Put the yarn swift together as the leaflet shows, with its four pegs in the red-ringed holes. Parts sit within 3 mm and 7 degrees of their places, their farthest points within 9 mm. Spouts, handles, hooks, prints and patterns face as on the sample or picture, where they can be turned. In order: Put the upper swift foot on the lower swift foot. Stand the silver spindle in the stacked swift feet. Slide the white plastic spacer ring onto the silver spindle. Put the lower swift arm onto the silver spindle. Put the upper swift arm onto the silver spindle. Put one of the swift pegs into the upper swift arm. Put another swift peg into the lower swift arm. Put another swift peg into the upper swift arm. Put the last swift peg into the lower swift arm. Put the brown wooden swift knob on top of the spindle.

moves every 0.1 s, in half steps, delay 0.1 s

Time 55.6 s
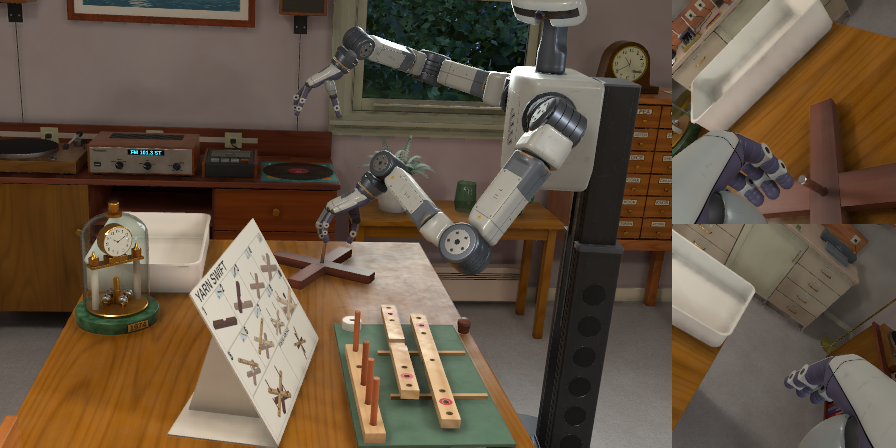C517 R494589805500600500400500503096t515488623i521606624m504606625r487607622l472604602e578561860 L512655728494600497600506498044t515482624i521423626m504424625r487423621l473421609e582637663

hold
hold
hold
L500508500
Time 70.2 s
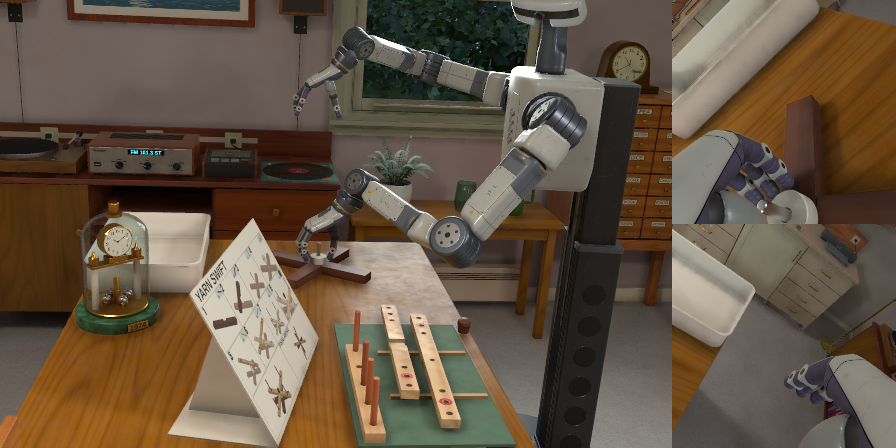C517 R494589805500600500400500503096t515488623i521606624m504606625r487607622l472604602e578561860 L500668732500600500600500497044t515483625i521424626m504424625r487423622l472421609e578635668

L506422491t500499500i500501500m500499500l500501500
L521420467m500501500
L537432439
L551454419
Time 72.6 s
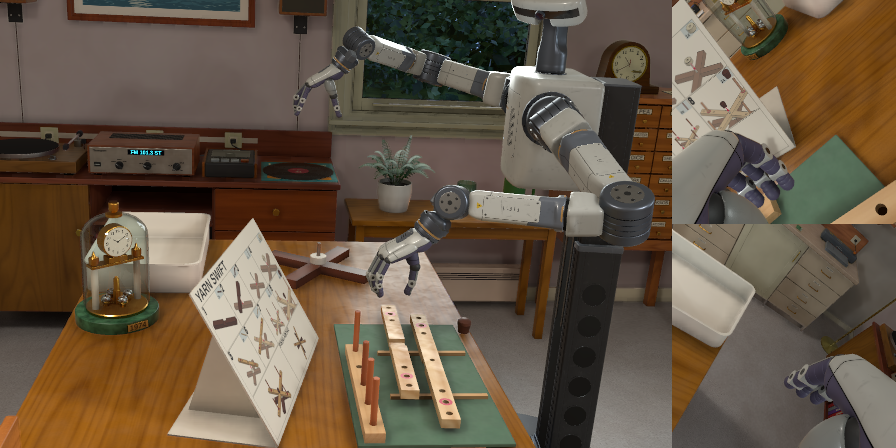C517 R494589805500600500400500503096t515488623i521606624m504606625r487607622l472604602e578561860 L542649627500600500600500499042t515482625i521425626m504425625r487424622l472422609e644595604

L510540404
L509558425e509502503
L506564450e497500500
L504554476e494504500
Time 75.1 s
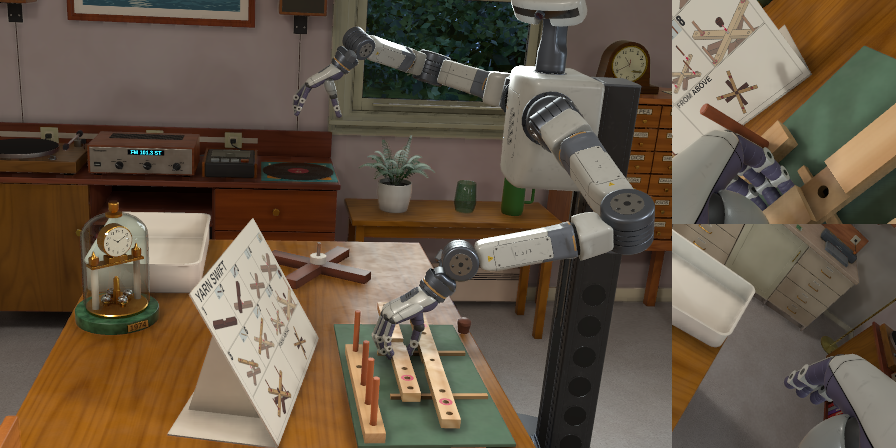C517 R494589805500600500400500503096t515488623i521606624m504606625r487607622l472604602e578561860 L544672607500600495600500500027t516474624i521432625m504432625r488433622l472435609e646600606

L500498500
L500488500
L499474507
L493462533
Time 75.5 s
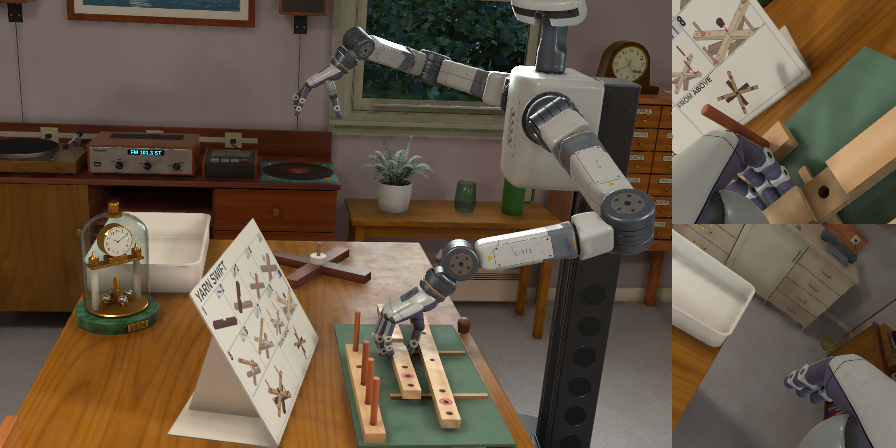C517 R494589805500600500400500503096t515488623i521606624m504606625r487607622l472604602e578561860 L544670607500600495600500500027t516474624i521432625m504432625r487434621l472435609e647599606

L487456562
L481462588
L479472602
L477480609t499477493e452512498
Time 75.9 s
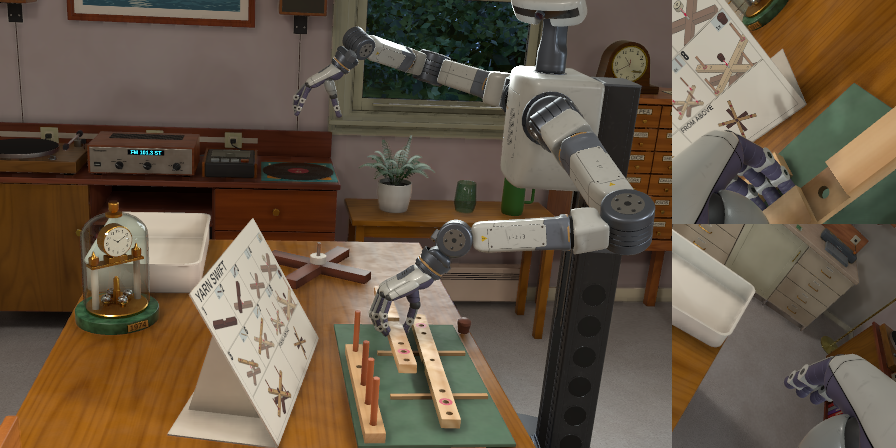C517 R494589805500600500400500503096t515488623i521606624m504606625r487607622l472604602e578561860 L541663618500600494600500500027t516474624i521432625m504432625r487434621l472435609e645600606

L476484608e446518501
L477488606e444538512
L476488611501502499500e439560525
L472488609503508500500
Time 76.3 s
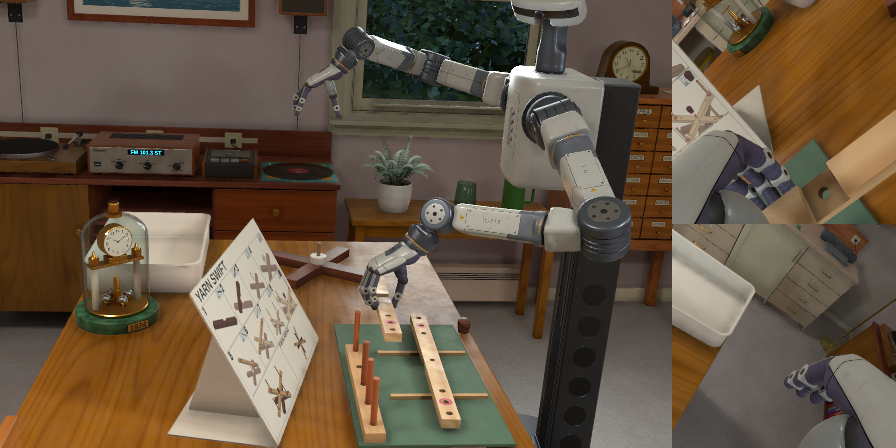C517 R494589805500600500400500503096t515488623i521606624m504606625r487607622l472604602e578561860 L537660641500600494600500500027t516474624i521432625m504432625r487433621l472435609e635605607

L467486605503516500500
L465488605504524501500
L460488604504530501500
L456488602506530500500
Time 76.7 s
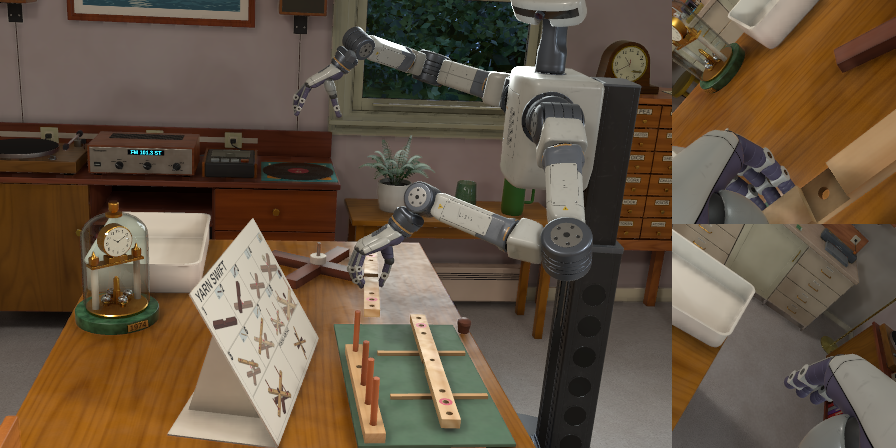C517 R494589805500600500400500503096t515488623i521606624m504606625r487607622l472604602e578561860 L530657664500600495599499489027t515474624i521432625m504432625r487433621l472435609e621619615

L453486600504530499500
L450486600504530499500
L447488597504530501500
L442488594504532501500
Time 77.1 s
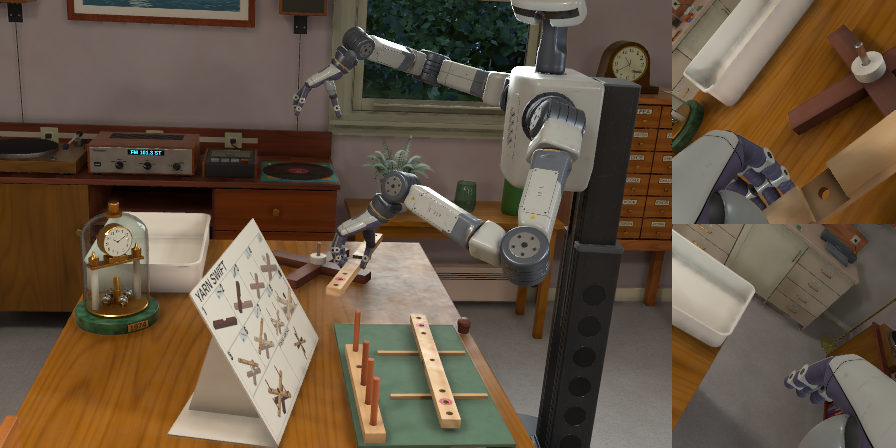C517 R494589805500600500400500503096t515488623i521606624m504606625r487607622l472604602e578561860 L520655686500600498595499467027t515474624i521432625m504432625r487433621l472435609e603627626

L439488594504532499500
L436486591504530499500
L435488590504530499500
L433488589504530499500
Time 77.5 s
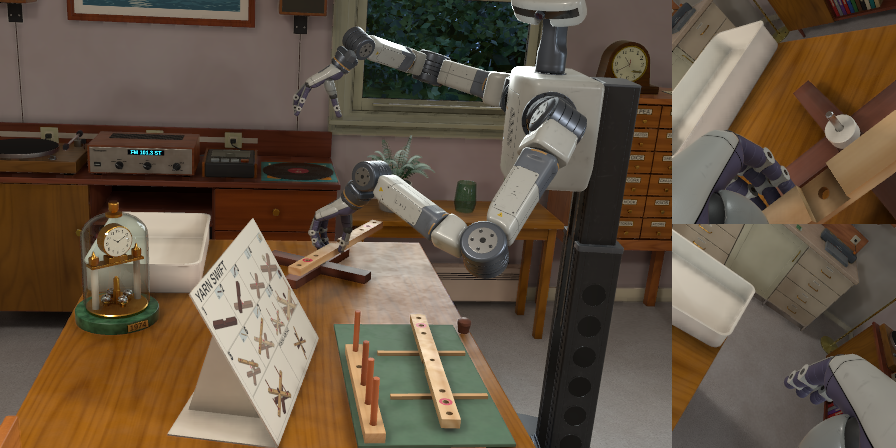C517 R494589805500600500400500503096t515488623i521606624m504606625r487607622l472604602e578561860 L505652709501600500583499444027t515474624i521432625m504432625r487433621l472435609e581628644

L435490587504528499500
L439494583504528501500
L449502573503524500500
L474512539503516500500
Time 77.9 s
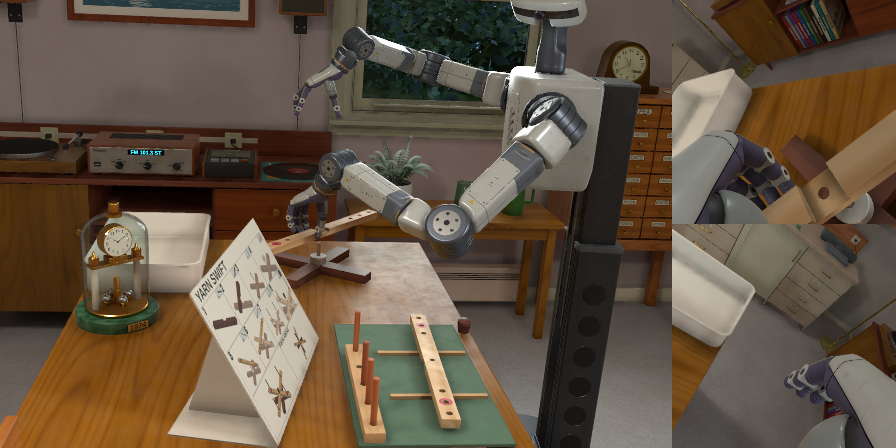C517 R494589805500600500400500503096t515488623i521606624m504606625r487607622l472604602e578561860 L493651725502600502571500429027t515474624i521432625m504432625r487433621l472435609e570624657

L496518507503510500500
hold
L503504494
hold
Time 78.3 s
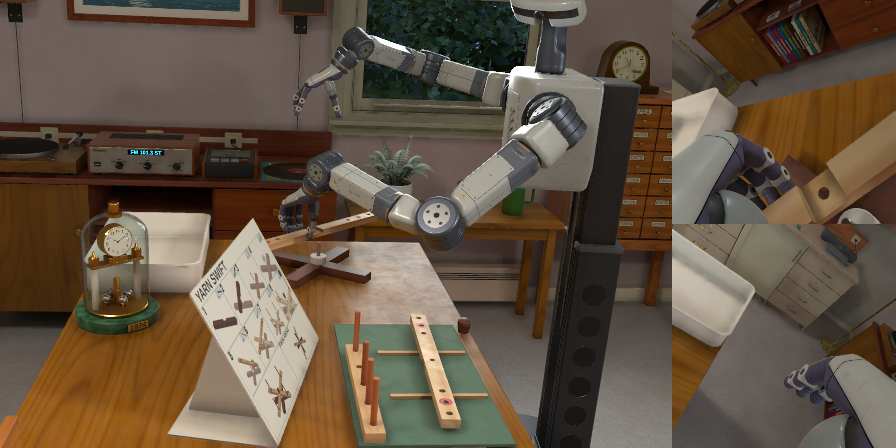C517 R494590805500600500400500503096t515488623i521606624m504606625r487607622l472604602e578561860 L490654730503600503564500423027t515474624i521432625m504432625r487433621l472435609e567623662

L501500501
L503500500
L507500493497500503500
L513502487496500504500
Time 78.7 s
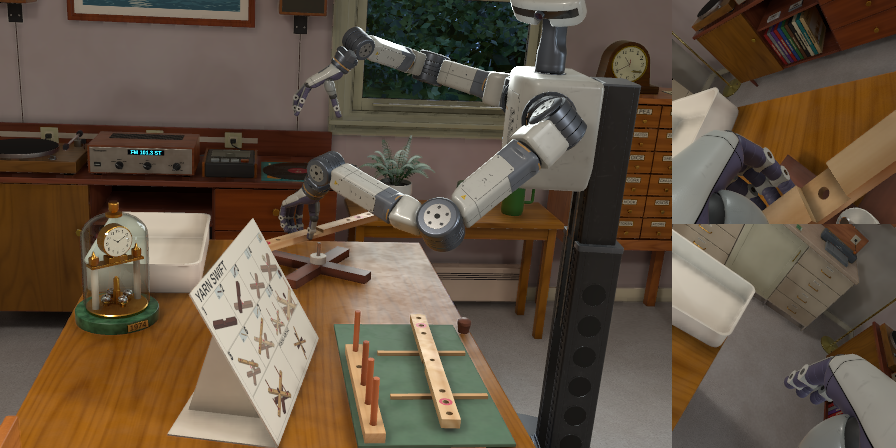C517 R494590805500600500400500503096t515488623i521606624m504606625r487607622l472604602e578561860 L490654730503600503564501423027t515474624i521432625m504432625r487433621l472435609e567623661

L515504484
L514506483499500501500
L508506489
L504508496
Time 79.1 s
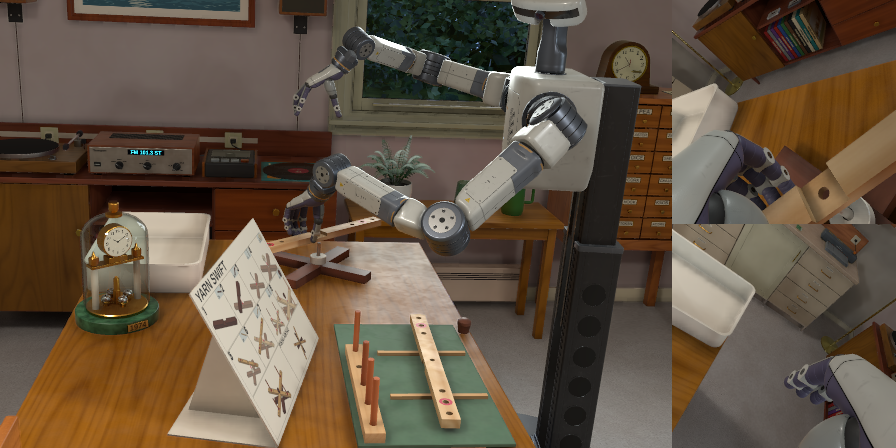C517 R494589805500600500400500503096t515488623i521606624m504606625r487607622l472604602e578561860 L493655727500600501564501423027t515474624i521432625m504432625r487433621l472435609e570625658

L501508499
L500510500
L500510500
L501510501
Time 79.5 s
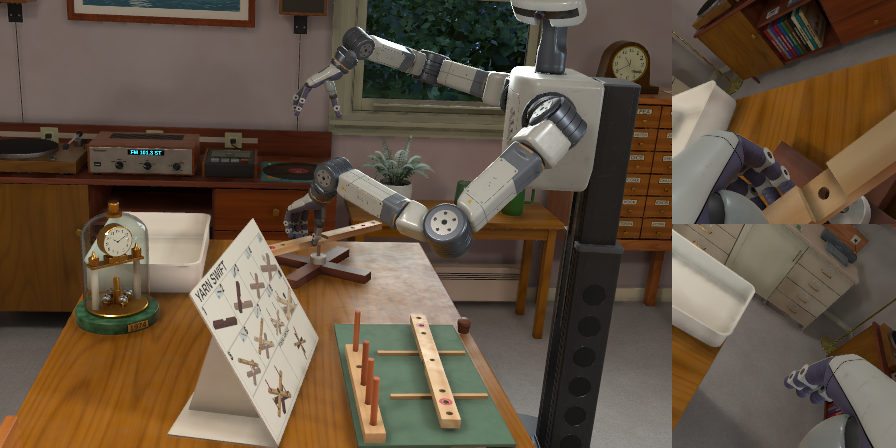C517 R494590805500600500400500503096t515488623i521606624m504606625r487607622l472604602e578561860 L493657726500600501564500423027t515474624i521432625m504432625r487433621l472435609e571626658

hold
hold
hold
L500506500
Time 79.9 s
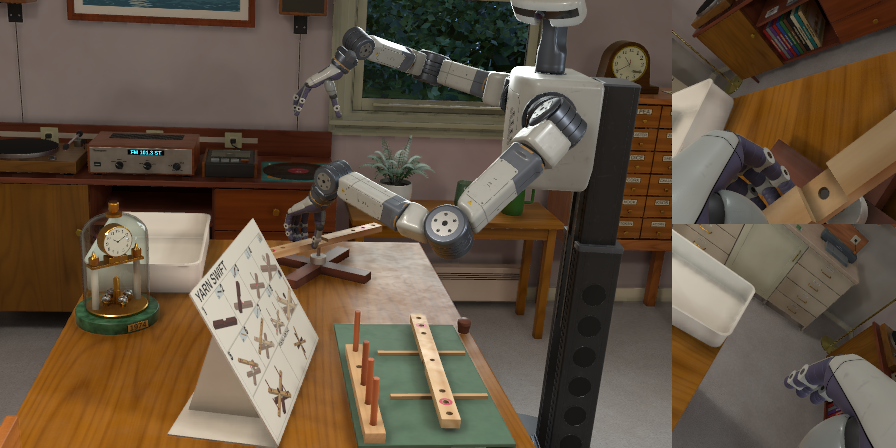C517 R494589805500600500400500503096t515488623i521606624m504606625r487607622l472604602e578561860 L494658726500600501564500423027t515474624i521432625m504432625r487433621l472435609e571626658

L500514500
L501524499
L500530497
L500528497
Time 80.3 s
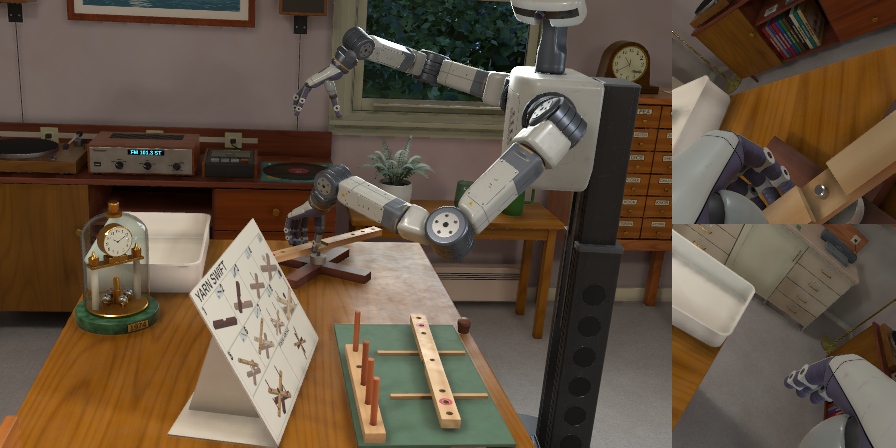C517 R494589805500600500400500503096t515488623i521606624m504606625r487607622l472604602e578561860 L494662726500600501564500423027t515474624i521432625m504432625r487433621l472435609e572627658

L500520500t499483496i500510498m501505499r500502499
L500510500t500494499i500504500m500502500r500501500
L500502500t500501500i500499500m500499500r500499500l500499500
Lt500503500i500497500m500497500r500497500l500496500
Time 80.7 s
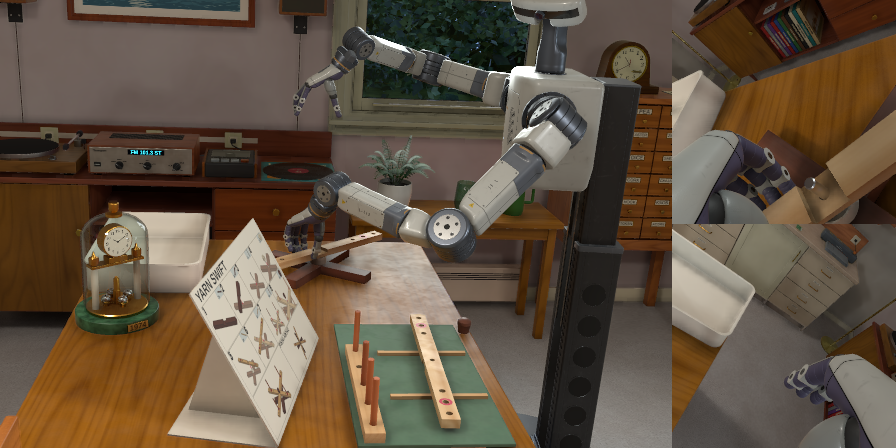C517 R494589805500600500400500503096t515488623i521606624m504606625r487607622l472604602e578561860 L494665726500600501564501423028t515475625i521432626m504432625r487433622l472435609e573628658

Lt500504500i500495500m500495500r500495500l500494500
Li500496500
Lt500503500m500498500r500496500l500493500
Lm500499500l500493500
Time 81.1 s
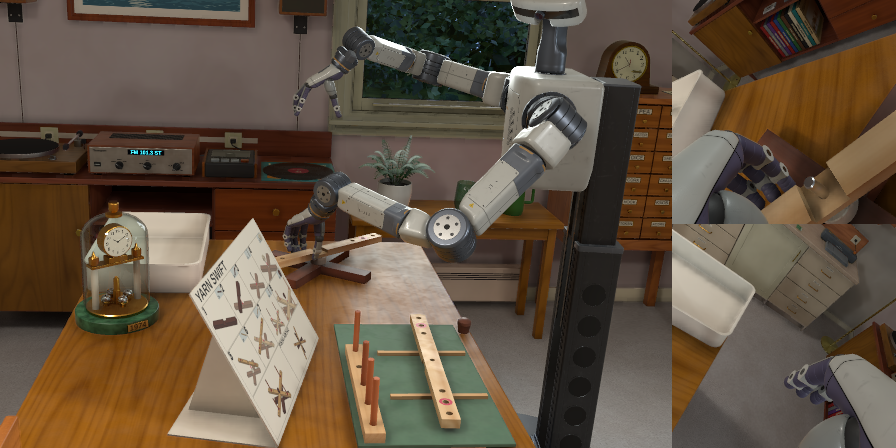C517 R494590805500600500400500503096t515488623i521606624m504606625r487607622l472604602e578561860 L494666726500600501564500423037t515479625i521427626m504427625r487428622l472430609e573628658

Lt500501500l500495500
hold
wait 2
L500488500t500503500i500497500m500497500r500497500l501497500
L501472499
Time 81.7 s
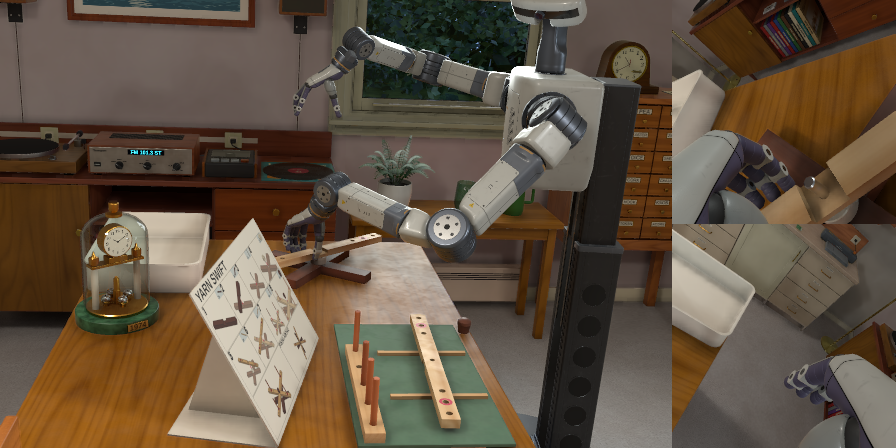C517 R494589805500600500400500503096t515488623i521606624m504606625r487607622l472604602e578561860 L494666726500600501564501423039t515480625i521427626m504427625r487426622l472424609e573628658

L507450487499494501500t500502500m500497500
L515436470499488501500
L528444443500486500500
L540464419501484499500
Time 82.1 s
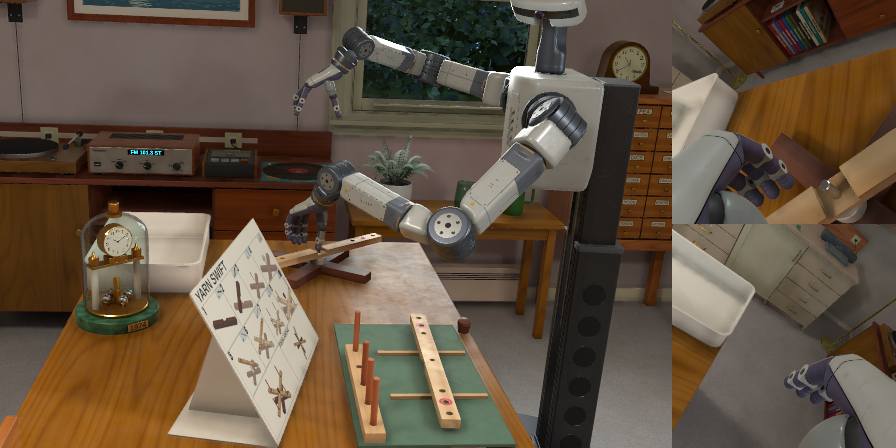C517 R494590805500600500400500503096t515488623i521606624m504606625r487607622l472604602e578561860 L495656723499600500568501426044t515483625i521424626m504423625r487423622l473421610e573626655

L544484406501484499500
L547494400500484500500
L547502403499484499500
L547508403499482499500
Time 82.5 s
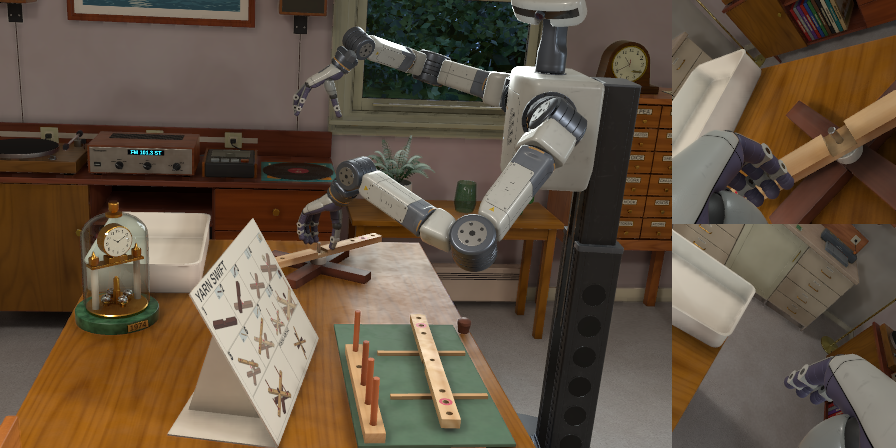C517 R494589805500600500400500503096t515488623i521606624m504606625r487607622l472604602e578561860 L504651704499600501576501435044t515483625i521424626m504423625r487423622l473421610e584626639

L545510405499482499500
L547508403500484500500
L545508405500484500500
L547508403499484499500
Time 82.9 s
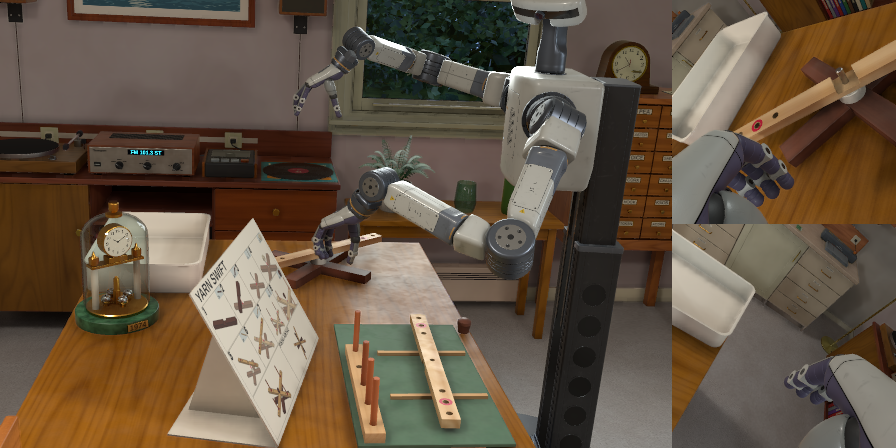C517 R494589805500600500400500503096t515488623i521606624m504606625r487607622l472604602e578561860 L514653683499600500584501445044t515483625i521424626m504423625r487423622l473421610e600622624

L545508405500484497500
L547508403501482499500
L547510400500482500500
L547508403500484500500e572422455
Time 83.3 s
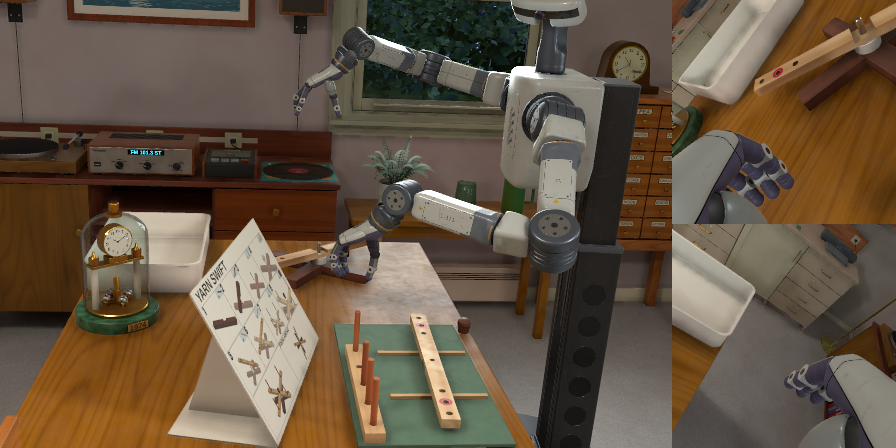C517 R494590805500600500400500503096t515488623i521606624m504606625r487607622l472604602e578561860 L524654662500600500590500456044t515483625i521424626m504423625r487423622l473421610e617611610

L544508406499484499500e565426465
L543508413499484499500e566464486
L543510413499484499500e574498502
L547510406500484500500e578514512
